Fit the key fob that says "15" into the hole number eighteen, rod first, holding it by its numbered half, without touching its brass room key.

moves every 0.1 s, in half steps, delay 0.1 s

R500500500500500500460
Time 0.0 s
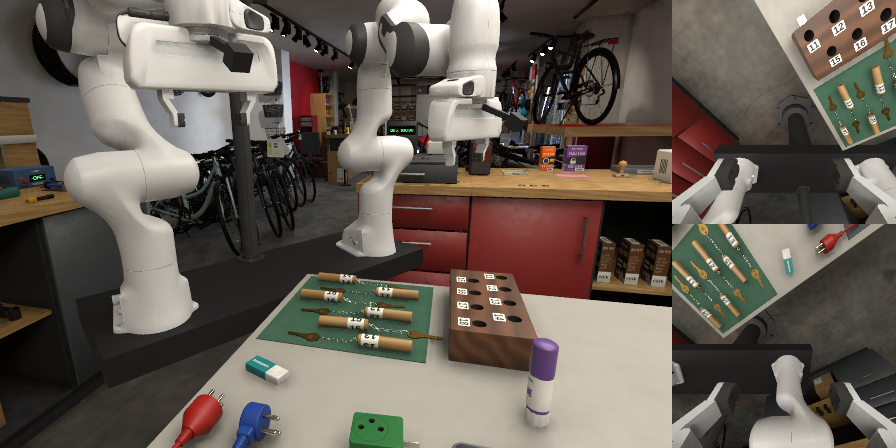C516 R454504389500600500423500436080e373453477 L561525442500600500424500436080e533449557

R510510501504496502460
R526526501510490508460
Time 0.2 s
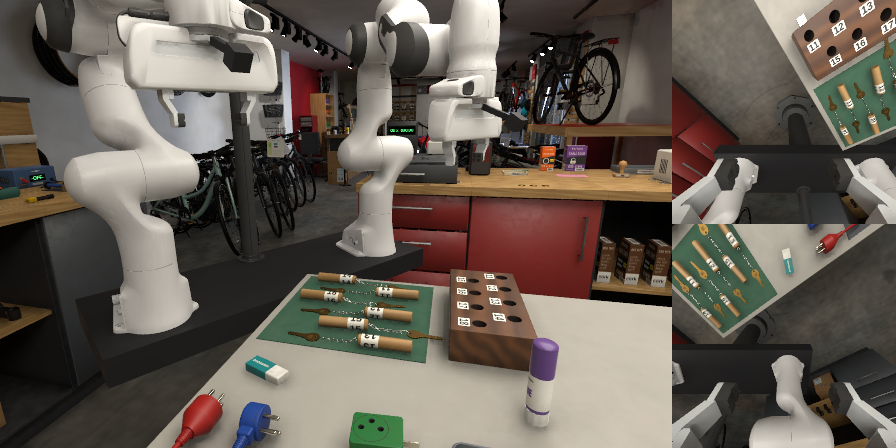C516 R455505390500600501424500435080e373453477 L561524442500600500424500436080e533449557

R547544500513484513500
R561560501515482514460
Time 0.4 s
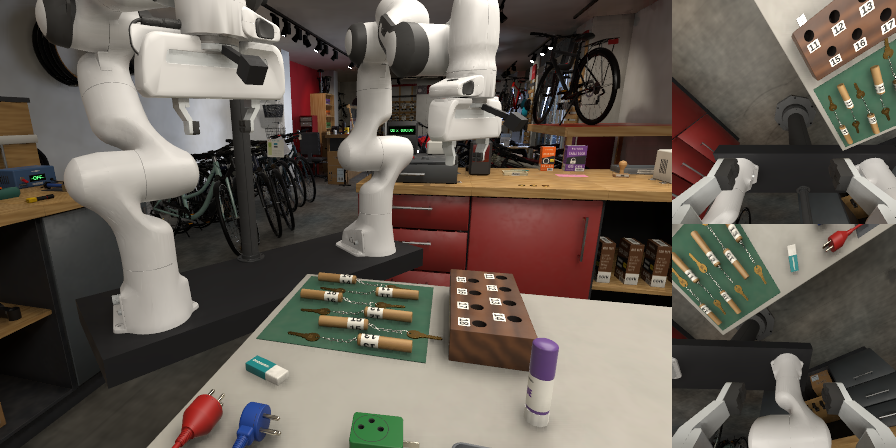C516 R458508389496600504427500432057e375452474 L561525442500600500424500436080e533449557

R569566503516480516478
R571568502515480517500
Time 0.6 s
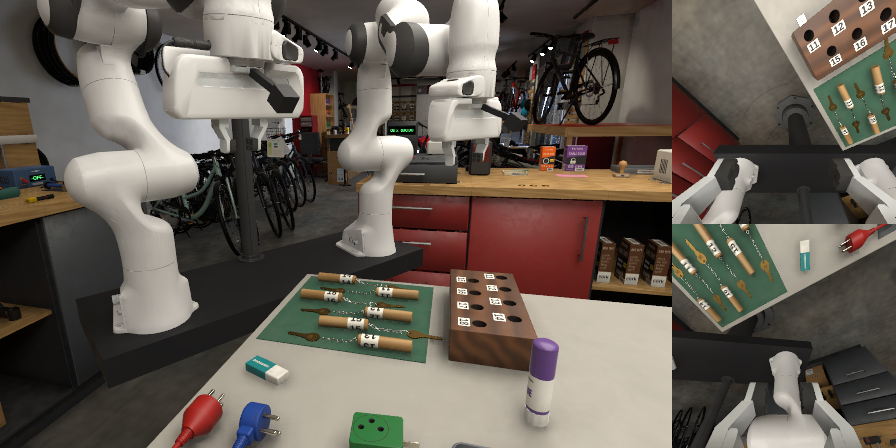C516 R465515390489599510432500427024e381449467 L561525442500600500424500436080e533449557

R569568503513480518500
R569568503513480518500
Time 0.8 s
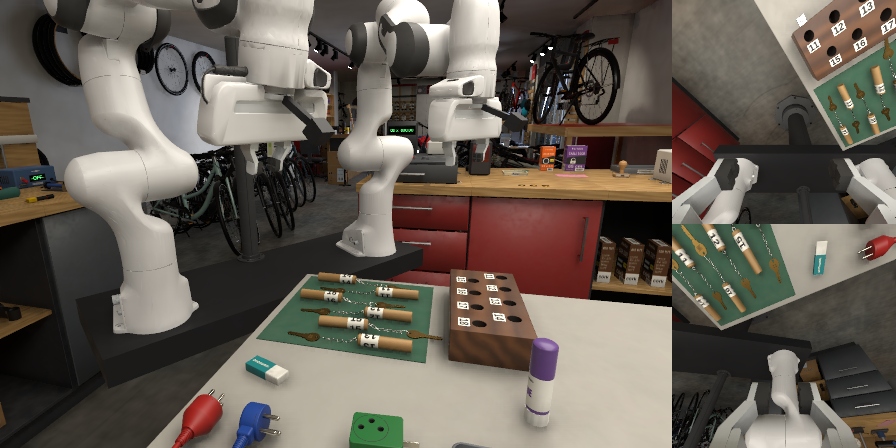C516 R473522390482597514438500421024e390448459 L561525442500600500424500436080e533449557

R568570501513482518500
R568570504513482518500
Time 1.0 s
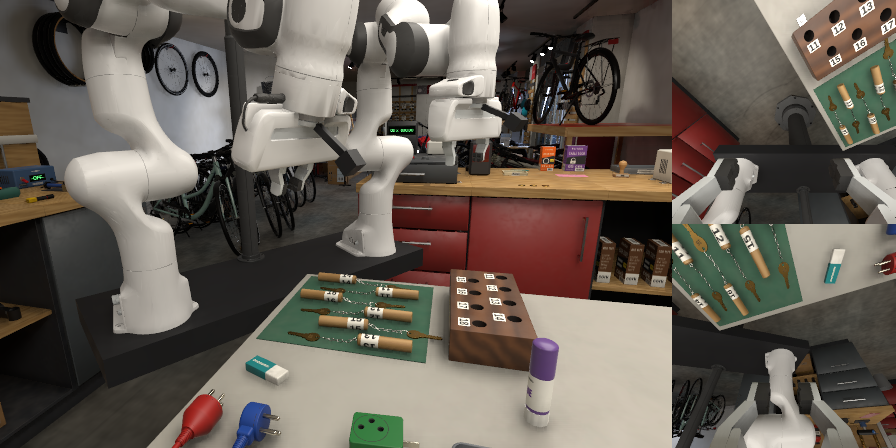C516 R481530390473595517444500417024e399448451 L561525442500600500424500436080e533449557

R564572502510482517500
R563574500509480518500
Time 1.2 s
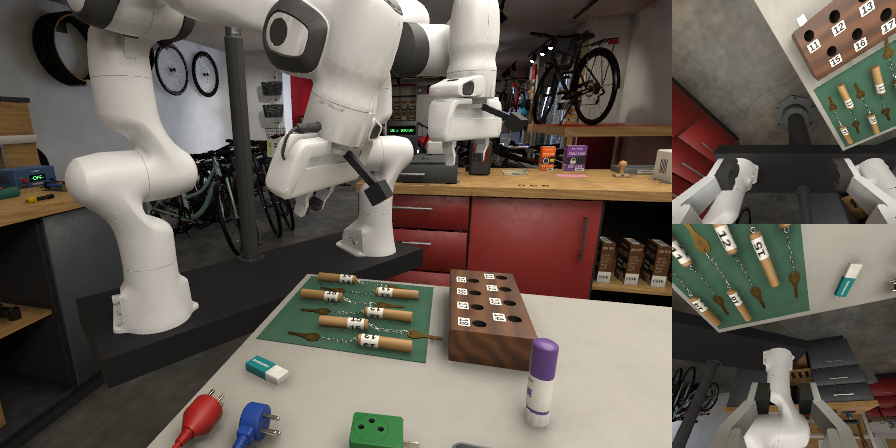C516 R490539390463591520452500412024e414452440 L561525442500600500424500436080e533449557

R558578500510480520500
R552582501510480520500
